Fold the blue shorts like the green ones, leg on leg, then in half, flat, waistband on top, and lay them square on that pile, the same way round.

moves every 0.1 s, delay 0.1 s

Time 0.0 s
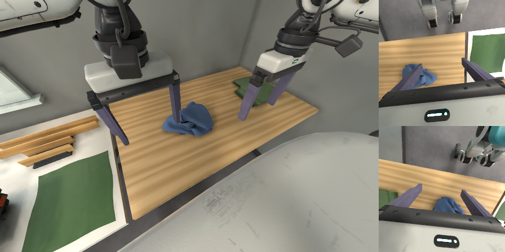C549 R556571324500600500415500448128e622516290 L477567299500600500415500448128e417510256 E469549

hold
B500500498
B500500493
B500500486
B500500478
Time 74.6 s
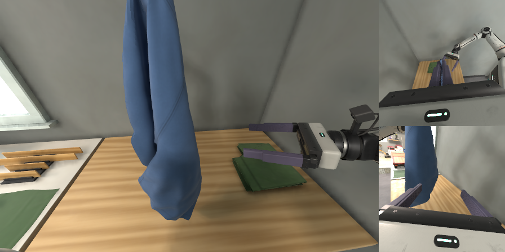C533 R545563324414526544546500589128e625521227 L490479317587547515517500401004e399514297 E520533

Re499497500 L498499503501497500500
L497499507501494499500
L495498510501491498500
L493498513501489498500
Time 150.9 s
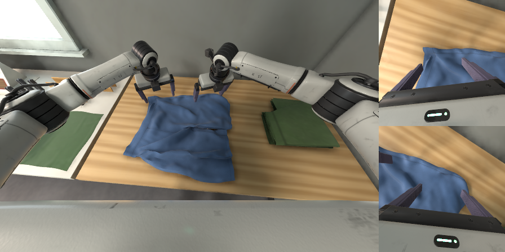C555 R524614373494592538596496526128e585550296 L464615370495594533595495530128e415556293 E500555

R496523514503508504500 L506521497500510504500
R498524506502505503500 L502523499500506502500
R499523501 L501523500
R501519500 L500519500
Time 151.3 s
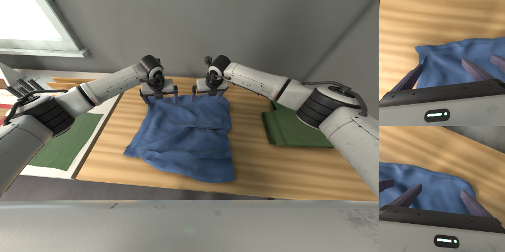C555 R522624378493591541599500516128e580555297 L465625368494594533599500517128e416559293 E500555

R501510500 L500511500
R500503500 L500503500
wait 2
L500500500
R500501499 L501501500
R500503499 L505502501
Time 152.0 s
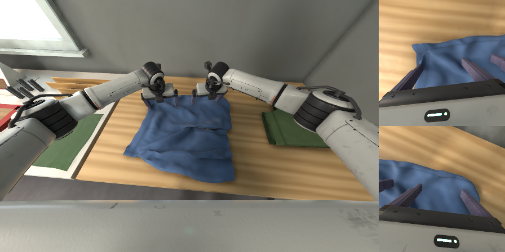C555 R522628378493591541599500516128e579557296 L466628369495594533599500517128e417561292 E500555

R500504500 L508503501
L505502501
hold
hold
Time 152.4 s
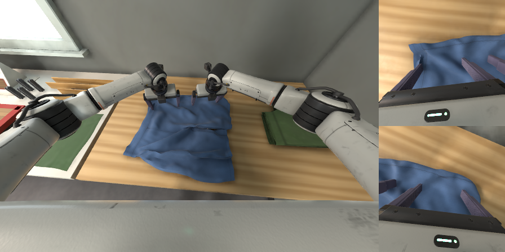C555 R522629377493591541599500516128e579558296 L468629369495594533599500517128e419562293 E500555

hold
L500501500
R500500501 L500502501
R500501503 L499503503
R499501505 L499503506
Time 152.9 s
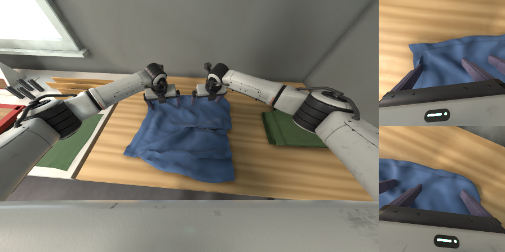C555 R522629378493591541599500516128e579558296 L468630369495594534599500517128e419562293 E500555

R498500505 L499503508
R499499506 L499502509
R499499507 L499501508
R499500507 L499501508
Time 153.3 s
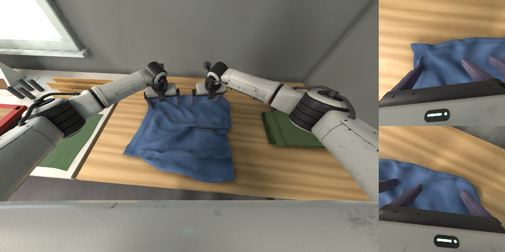C555 R522629380493591541599500516128e577558297 L467630373494594533599500517128e421561294 E500555

R498500506 L498500508
R499500506 L498500507
R500499506 L499501507
R499499506 L499501508
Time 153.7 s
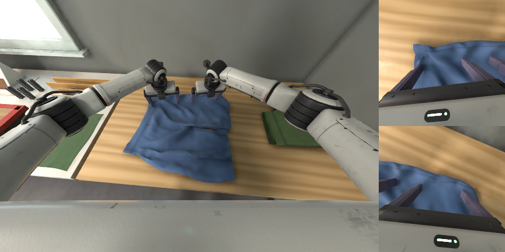C555 R522629383493591541599500516128e574557297 L466630375494594533599500517128e423561294 E500555

R499500506 L499501508
R499500506 L499501508
R499499506 L499500508
R498499507 L499500508
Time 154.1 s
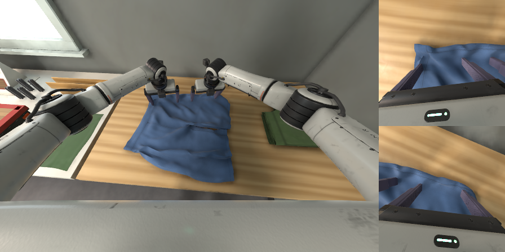C555 R521629386493591541599500516128e571557298 L466630379494594533599500517128e426560295 E500555

R499500507 L498500508
R499500506 L498500508
R499500504 L500501506
hold
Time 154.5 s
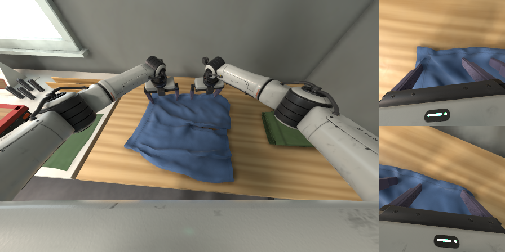C555 R521629388493591541599500516128e567556298 L465630382494594533599500517128e429559296 E500555

hold
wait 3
L500500500
R501499500503500499500 L500499499502500501500
R501498499505500499500 L500498498503500503500
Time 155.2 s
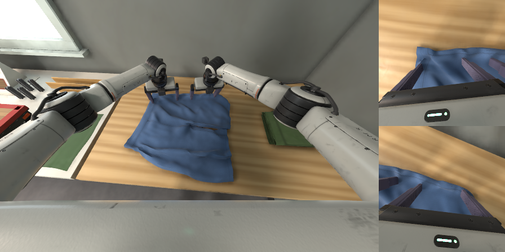C555 R520629388493591541599500516128e566556299 L466630382494594533599500517128e430559296 E500555

R500498498506500499500 L500497498503500504500
R500498497506500499500 L501496498503500503500
R500498497506500499500 L501496499504501503500
R500498498506500500500 L501497498503501503500
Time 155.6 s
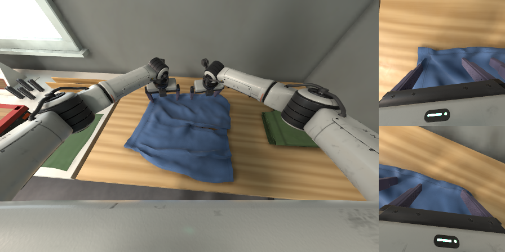C555 R521628387494587549599497516128e572557298 L466629381490592538598504517128e428559296 E500555

L500498499
R501500500501499500500
R500500500
R500500500500500500500
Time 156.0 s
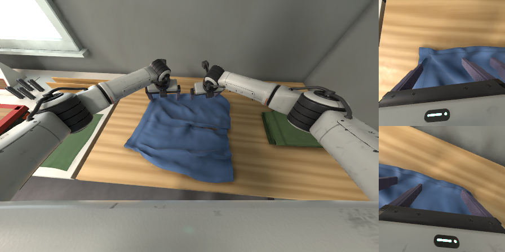C555 R521627387494584554599496516128e576558297 L466628381488591540598506517128e427559296 E500555

hold
R499500500 L500501500
L500503500
L500504500
L500504500
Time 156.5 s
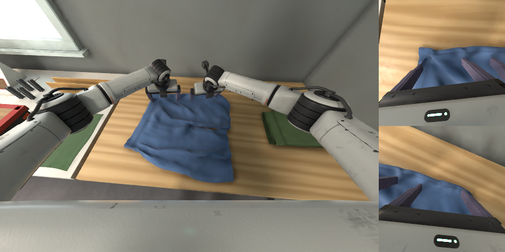C555 R521627387494584554599496516128e576558297 L466628381488591540598506517128e427559296 E500555

L500503500
L500503500
L499505500
L500500500
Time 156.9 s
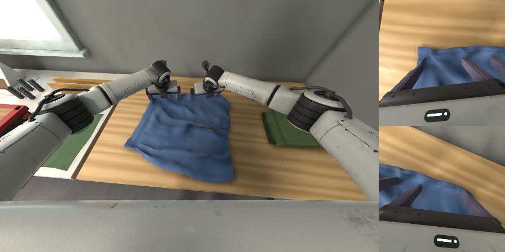C555 R521627387494584554599496516128e576558297 L466629381488591541598506517127e427560296 E500555

hold
hold
hold
hold
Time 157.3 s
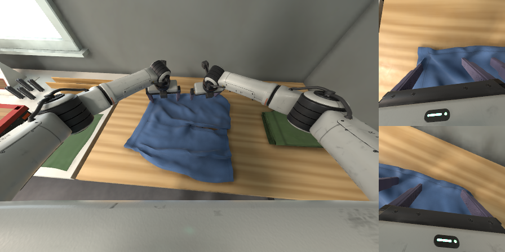C555 R521627387494584554599496516128e576558297 L466629381488591540598506517128e427560296 E500555

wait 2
R500501500 L499501500
R500503500
R500504500
R500504500
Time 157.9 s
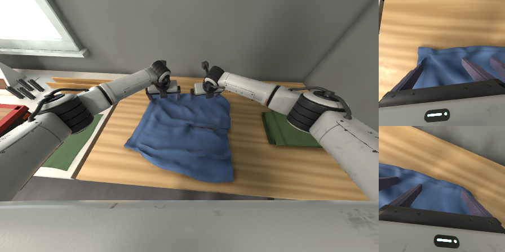C555 R521628387494584554599496516128e575558297 L466629381488591540598506517128e427560296 E500555

R500503500
R500503500
R500504500
R500504500
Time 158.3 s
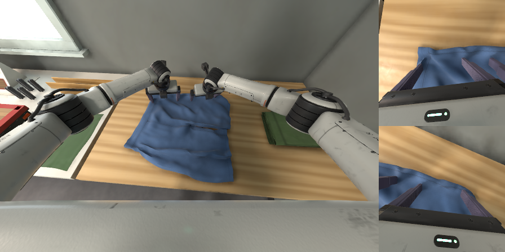C555 R521629387494584554599496517128e575559297 L466629381488591540598506517128e427560296 E500555

R500500500 L500500500500500500500
hold
hold
hold
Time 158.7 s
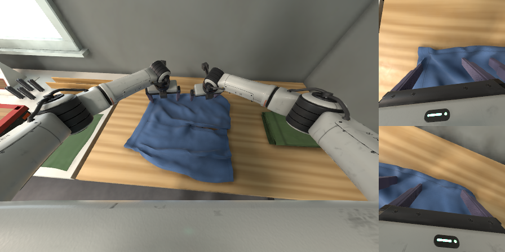C555 R520629387494584554599497516128e575559297 L466629381488591540598505517128e427560295 E500555

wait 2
R500501500 L500501500
R500502501 L500502501
R500502503 L500502503
R500502504 L499501505
R500502506 L498501506
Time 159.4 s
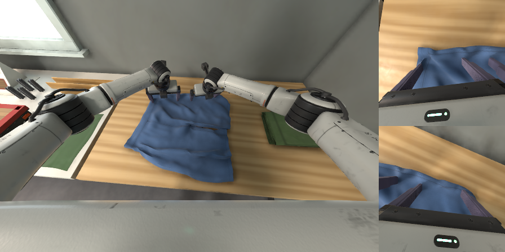C555 R520629388494584554599497517128e575559297 L466629382489591541599505516128e427560296 E500555

R500502507 L499501506
R500502506 L499501506
R499502506 L499501506
R500501506 L499501506
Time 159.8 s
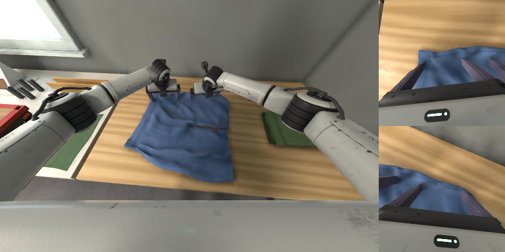C555 R520629390493584554599497517128e572559297 L465629384489591540599505516128e429559296 E500555

R500501506 L499502506
R500502507 L499501506
R499502507 L498501506
R499502506 L498501507
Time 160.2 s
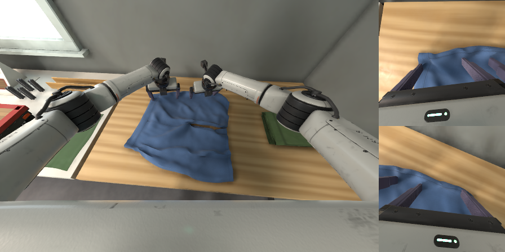C555 R520629393494584554599497517128e569559298 L465629387489591540599505516128e432559297 E500555

R500502506 L499501506
hold
hold
L499501501
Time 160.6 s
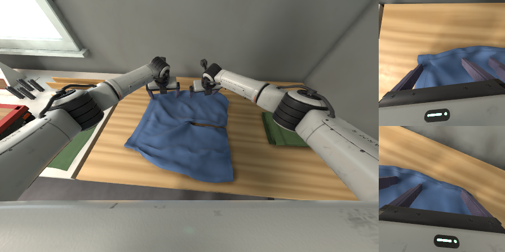C555 R519629394494584554599497517128e567558298 L465629388489591540599505516128e434558297 E500555

hold
R500500500 L499500501
R501492499 L499492499
R502482497500500499497 L499482497500500500497
R502475493500499499500 L498475493500499499500
R502475489498497498493 L496475489499496499493
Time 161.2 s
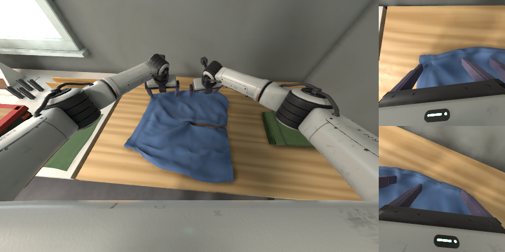C555 R520626393494584554599496517128e569557298 L464625388488591541599505516128e432557297 E500555

R505480483496493496500 L494480485498492497500
R507484478495489495495 L492485482496489495495
R509487472494487494500 L489488478496487494500
R510489468493487494494 L488489475496486494494
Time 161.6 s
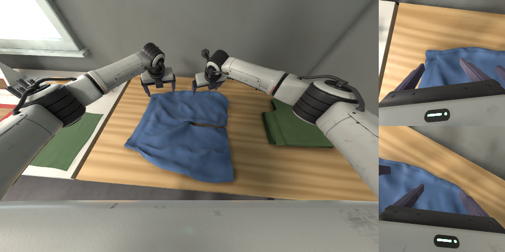C555 R522616386494587550596492527116e577552298 L462616381488592537596501527116e424554297 E500555

R512490465493487494500 L486490472496486494500
R513492462493487493495 L485491471496486494495
R514493459493487493500 L485493470496486493500
R513493457493487494494 L484494469495487493494
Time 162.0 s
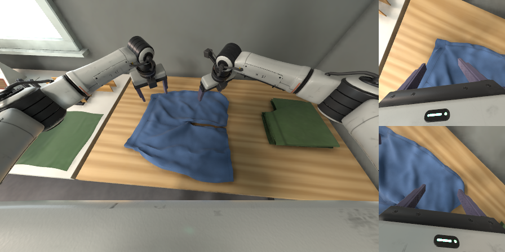C555 R527611371493591540588486546105e589548296 L456611369490595530588494547105e413554293 E500555

R513495456493487494500 L484495468495487494500
R513496455493487493494 L485496469496486494494
R511498455493487493500 L485498469496486494500
R509499455493487494495 L486499469495487494495
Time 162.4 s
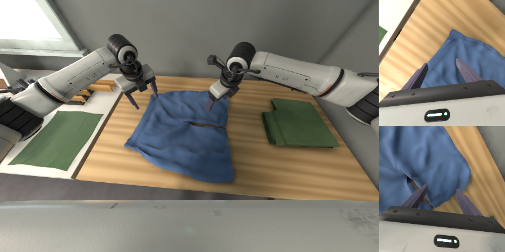C555 R533609352496595531575483564093e600545291 L449609356494597523575489565093e401556286 E500555

R507500456493487494500 L488499471495487495500
R505501458493487495496 L489500472496487496496
R504502458494487496500 L489502473496488497500
R503504457494486497496e512496492 L489503473496488498496
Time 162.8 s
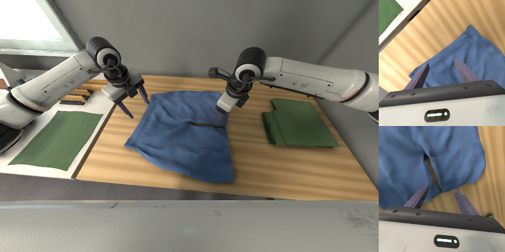C555 R536608333499598522559483579084e606544287 L443608342498598517560487579084e392557279 E500555

R502506457495486498500 L490504473497488498500
R501506457495486498496 L490505474497488498496
R501508456495486498500 L490507474496488499500
R501510456495487498496 L490509474496489499496
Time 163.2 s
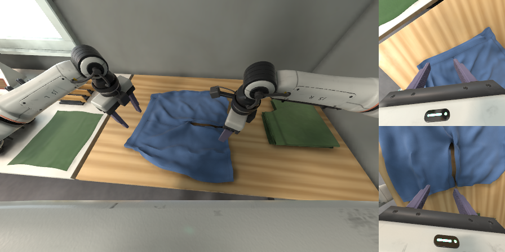C555 R537610314498599515540487591076e611543284 L439610331499599513543489589076e386559272 E500555

R501511455495487498500 L491510474496489498500
R500512454495486498496 L492510474497488498496
R500512457495487498500 L493511475497489499500
R500512460496489498500 L494511478497490499500
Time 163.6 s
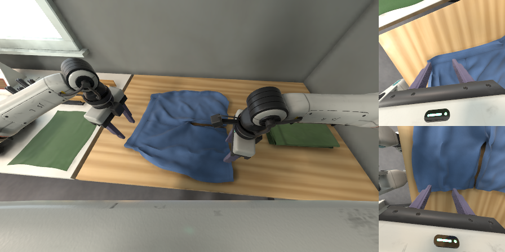C555 R538615294499600509520492598068e613546281 L435614319499600508526493596068e380559264 E500555

R499510468497491499500 L495509483497492499500
R499508477497493499500 L496507488498494499500
R499505488 L498504493
R499502496499499500497e499499501 L499501498500499500497
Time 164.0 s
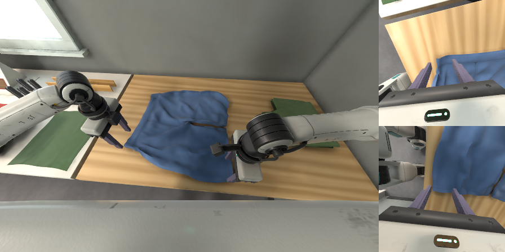C555 R538619280500600504506496600068e613549281 L433618311500600504514496599068e377560259 E500555

R500500499500500500497e500496501 L500500500500500500497
R500500500500500500500
hold
L501500500500500500497
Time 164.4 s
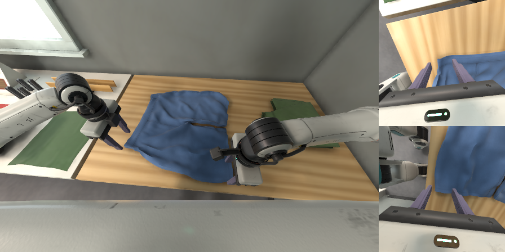C555 R538620279500600504505496600065e612549281 L432618310500600504513496599068e376559258 E500555

L501500500500500500497
hold
hold
hold
R500502500 L500503500
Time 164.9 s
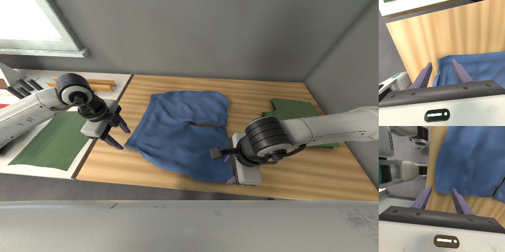C555 R537620279500600503505497600065e612549281 L433618310500600504513496599065e376560258 E500555

R500505499 L501506500500501500500
R500508498 L502509499
R500510497 L502511498499502500500
R499511497 L502512498
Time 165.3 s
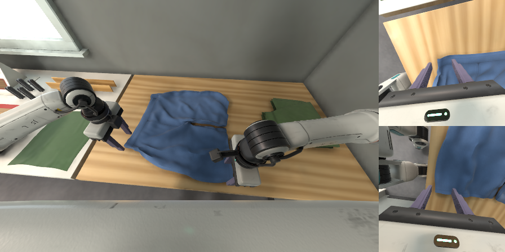C555 R537622278500600503505497600065e612550281 L433621310500600504514496599065e377560258 E500555

R499511497 L502513499500502500500
R500511497 L502513499
R500510497 L502512498500501500500
R499508498 L502509499500501500500
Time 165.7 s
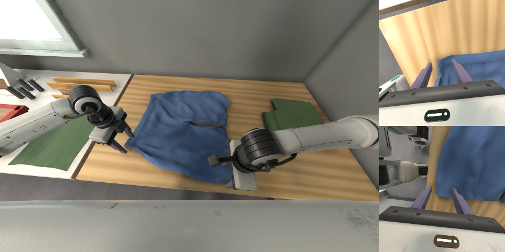C555 R537627277500600503505497600065e612553281 L434627309500600503517497599065e377563258 E500555

R499506499 L502507499500501500500
R500503499
L500501500
R500500500
